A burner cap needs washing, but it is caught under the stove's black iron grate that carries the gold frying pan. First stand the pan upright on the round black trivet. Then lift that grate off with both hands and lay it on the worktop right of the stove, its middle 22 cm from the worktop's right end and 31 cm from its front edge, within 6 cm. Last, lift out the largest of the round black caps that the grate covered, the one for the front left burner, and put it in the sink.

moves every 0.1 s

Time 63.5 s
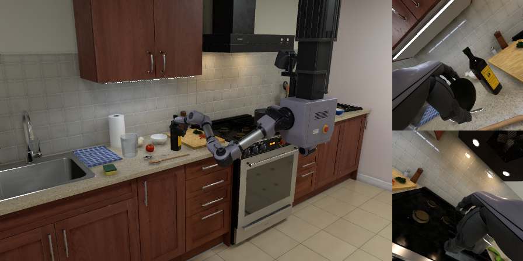C515 R642630834471585544453447571076t515501624i525593625m505592625r485593622l463591608e690669758 L469629732471589535557546432078t515500624i525408626m505407625r486413622l464414610e531637636

B519554497
B521558497
B522561497
B522564498
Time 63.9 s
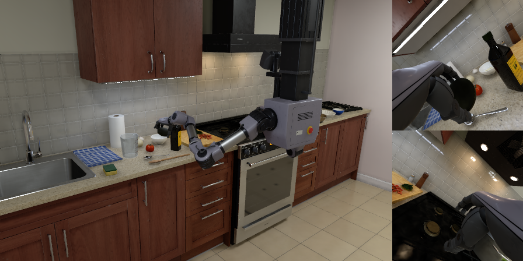C515 R616629828471585544454447571076t515501624i525593625m505592625r485593622l463591608e666669751 L442629727471589536556546431078t515500624i525408626m505407625r486413622l464414610e507637631

B523568497
B525571497
B526572497
B526572497
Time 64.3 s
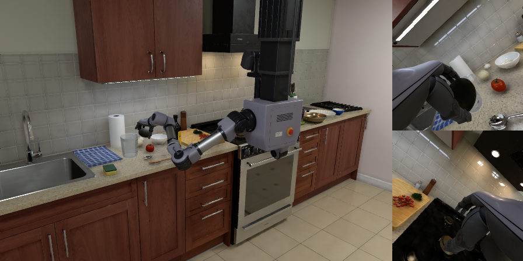C515 R587629821471585545454447572076t515501624i525593625m505592625r485593622l463591608e637669744 L412629721472589536556546431078t515500624i525408626m505407625r486413622l464414610e477637625

B526573497
B526574497
B526575497
B525572496
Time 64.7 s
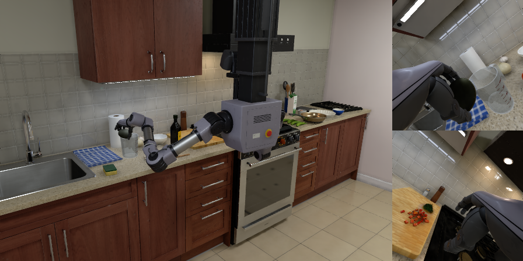C515 R557630813472585545455447572076t515501624i525593625m505592625r485593622l463591608e607669736 L382629716472589536555546430078t515500624i525408626m505406625r486413622l464414610e446637619

B526572496
B525570497
B524567498
B523565497
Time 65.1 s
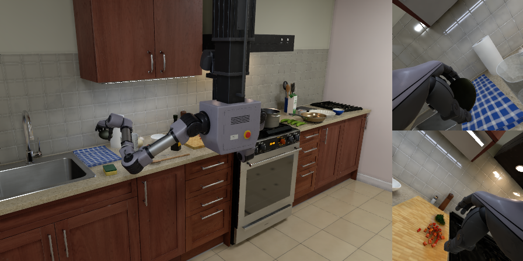C515 R529630807472585545456447572076t515501624i525593625m505592625r485593622l463591608e578669730 L353629711472589536555546430078t515500624i525408626m505407625r486413622l464414610e416637613

B522562497
B520557497
B518553498
B517548498
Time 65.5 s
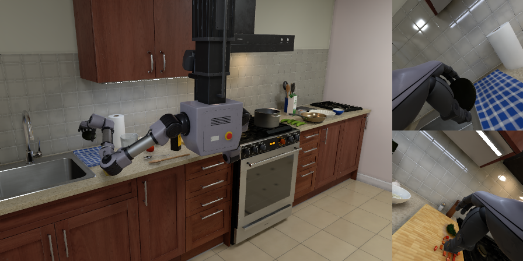C515 R509630802473585545456447573076t515501624i525593625m505592625r485593622l463591608e554669724 L332629708472589536554546429078t515500624i525408626m505406625r486413622l464414610e391637609

B516544498
B514539498
B512534499
B510529499
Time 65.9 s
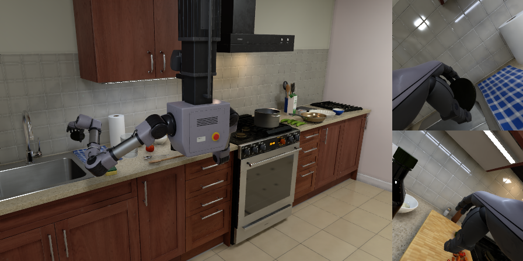C515 R491630799473585545457447573076t515501624i525593625m505592625r485593622l463591608e537669720 L313629705473589536554546429078t515500624i525408626m505407625r486413622l464414610e373637606

B508523499
B505516499
B503510500
hold
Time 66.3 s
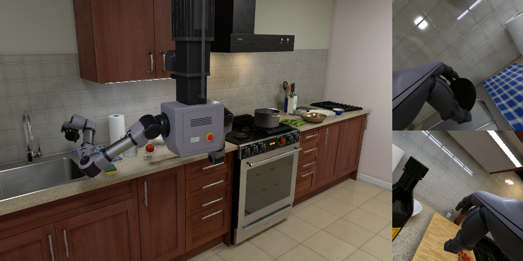C515 R485630797473585545457447573076t515501624i525593625m505592625r485593622l463591608e529669718 L307629704473589537554546429078t515500624i525408626m505407625r486413622l464414610e366637605

hold
hold
hold
hold
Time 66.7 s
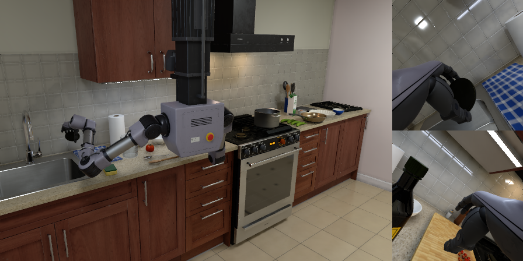C515 R485629797473585545457447573076t515501624i525593625m505592625r485593622l463591608e529669718 L307629704473589537554546429078t515500624i525408626m505407625r486413622l464414610e365637604

L492509492498501499500
L484520483496503497500t502478500
L477530475493504496500
L474534472492504495500
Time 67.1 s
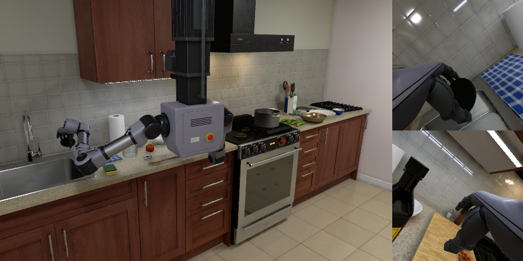C515 R485630797473585545457447573076t515501624i525593625m505592625r485593622l463591608e529669718 L301638696478592531552538424078t515500624i525408626m505407625r486413622l464414610e364631597

L475538474492504495500
L476541476492503495500
L478546478492503494500
L482549481492503494500
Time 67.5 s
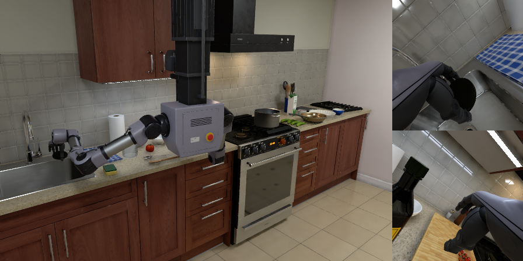C515 R485630797473585545457447573076t515501624i525593625m505592625r485593622l463591608e529669718 L292654687486596523551527418078t515500624i525408626m505407625r486413622l464414610e364630596

L486550486492502495500
L490553490492501495500
L494555495492500496500
L496555498492500496500
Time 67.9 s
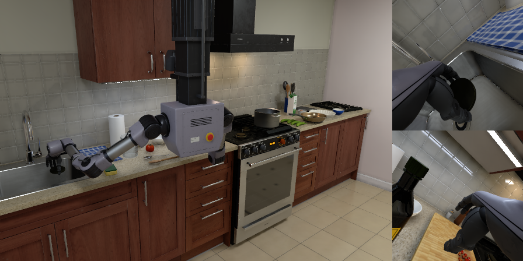C515 R485629797473585545457447573076t515501624i525593625m505592625r485593622l463591608e529669718 L288678682494599511551513415078t515500624i525408626m505407625r486413622l464414610e366639606

L498555500492500496500
L498554501493500496500
L500553502494500497500
L499553501495500498500
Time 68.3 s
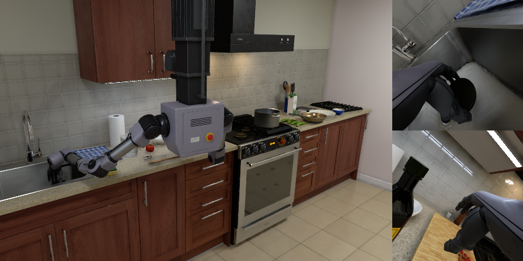C515 R485629797473585545457447573076t515501624i525593625m505592625r485593622l463591608e529669718 L288698682499600503551503414078t515500624i525408625m505406625r486413622l464414610e370646620

L500548501
L500539500
L499528499
L499519499499500500500
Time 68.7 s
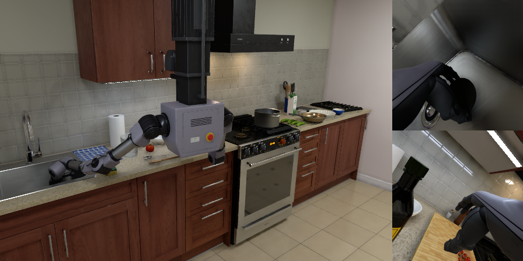C515 R485630797473585545457447573076t515501624i525593625m505592625r485593622l463591608e529669718 L288716682500600501551500414078t515500624i525408625m505406625r486413622l464414610e371647630

L499509501
hold
hold
hold
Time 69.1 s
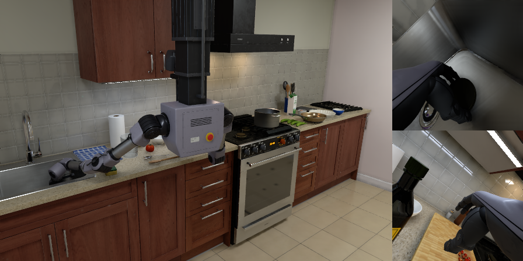C515 R485630797473585545457447573076t515501624i525593625m505592625r485593622l463591608e529669718 L288717683500600500550500414078t515500624i525408625m505407625r486413622l464414610e371646633

Lt500489501i499507501m500503500r500501500l500499500
Lt500501500i500501500m500501500r500501500l500499500
Li500499500m500499500r500499500
hold
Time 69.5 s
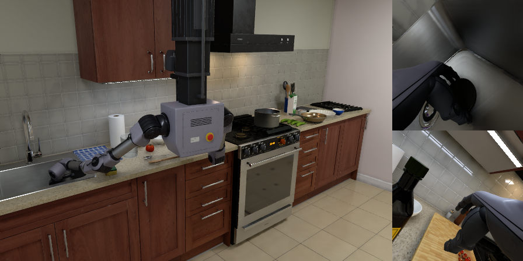C515 R485630797473585545457447573076t515501624i525593625m505592625r485593622l463591608e529669718 L288717683500600500550500414081t515503624i525407625m505406625r486413622l464413610e371646633

Lt500499500i500499500m500498500r500498500l500499500
Lt500501500i500499500r500498500l500498499
Lt500504500i501494500m500494500r499494500l499495498
Lt500505500m500493500r499491500l498491497
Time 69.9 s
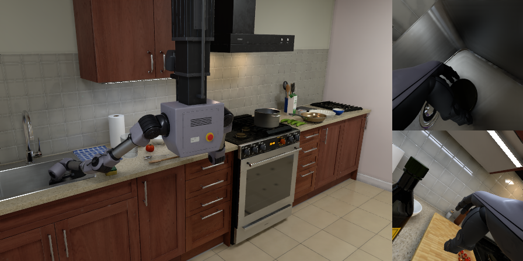C515 R485630797473585545457447573076t515501624i525593625m505592625r485593622l463591608e529669718 L288717682500600500551500414085t515504624i525404626m505405625r485410622l463412609e371646633

Lt500502501m500493501r499490500l498492497
Lm500495501l499494498
L500495500t500501500i500498500m500494500r500495500l499496498
L500485500t500501500
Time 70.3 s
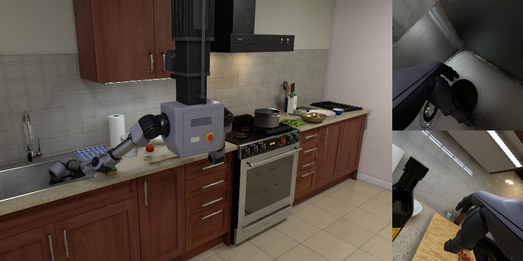C515 R485629797473585545457447573076t515501624i525593625m505592625r485593622l463591608e529669718 L288716683500600500550500414094t515507625i525400625m505397626r484400622l461403606e371646632

L500472500i500499500m500499500
L500460500501499501500m500503500
L501452501502499501500
L503447502504499502500
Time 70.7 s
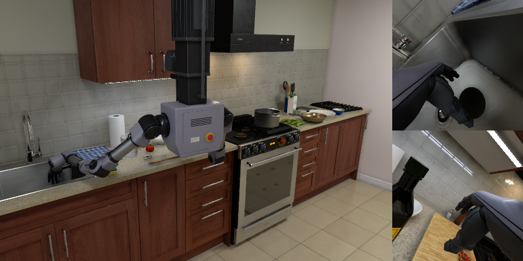C515 R485630797473585545457447573076t515501624i525593625m505592625r485593622l463591608e529669718 L288699683499600502551502414095t515508624i525399625m505397625r484398622l461403606e371647623

L505445504507498504500m500501500
L508446505509498506500
L510446507511497507500
L510446509512497508500
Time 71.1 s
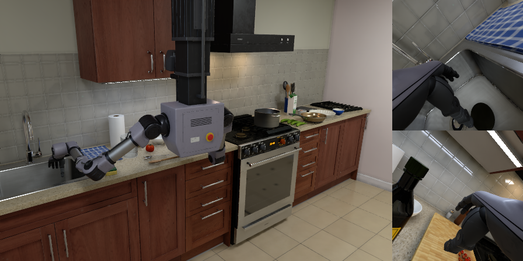C515 R485630797473585545457447573076t515501624i525593625m505592625r485593622l463591608e529669718 L290679685490599512553515417095t515508624i525399625m505398625r484398622l461403606e369644607

L511447510514497508500
L512449510514497509500
L512452509514497509500
L510459508512497507500
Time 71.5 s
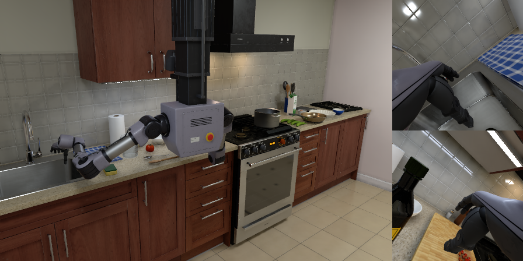C515 R485630797473585545457447573076t515501624i525593625m505592625r485593622l463591608e529669718 L295658690477593529554537424095t515508624i526399625m505398625r484398622l461403606e367634592

L507470507509498505500
L503486503
L500496501
hold
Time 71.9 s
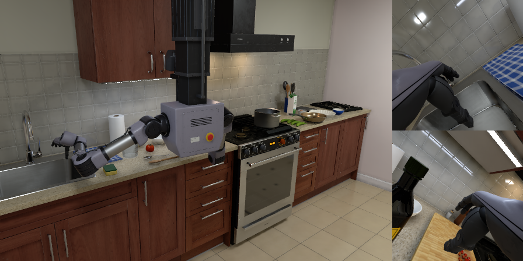C515 R485630797473585545457447573076t515501624i525593625m505592625r485593622l463591608e529669718 L296650692473589536553545429095t515508624i525399625m505398625r484398622l461403606e366630588

hold
hold
hold
hold
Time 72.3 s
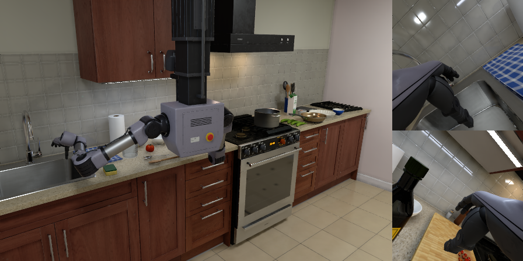C515 R485629797473585545457447573076t515501624i525593625m505592625r485593622l463591608e529669718 L296650692473589536553545429095t515508624i526399625m505398625r484398622l461403606e366630589

hold
hold
hold
hold
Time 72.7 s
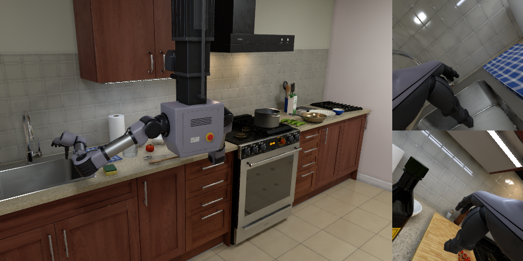C515 R485629797473585545457447573076t515501624i525593625m505592625r485593622l463591608e529669718 L296650692473589536553545429095t515508624i526399625m505398625r484398622l461403606e366630589

done
